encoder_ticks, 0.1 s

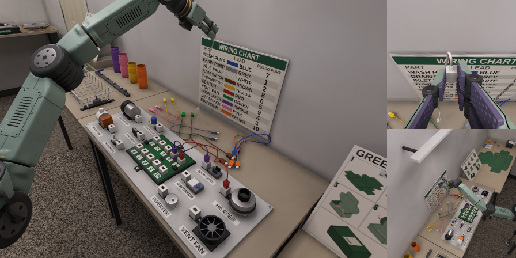R joints -44 123 82 48 79 61 -12, 987 143 1280, 84 -1 -54, -1 -100 0, 15. Torso joints 618. Base. Camera 344 -470 1450, 56 60 -57, 74 -67 3
1552,3453,2984,2595,2947,2738,1915,15,618,0,0,2048

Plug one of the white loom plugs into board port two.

1552,3453,2984,2596,2947,2738,1915,0,618,0,0,2048
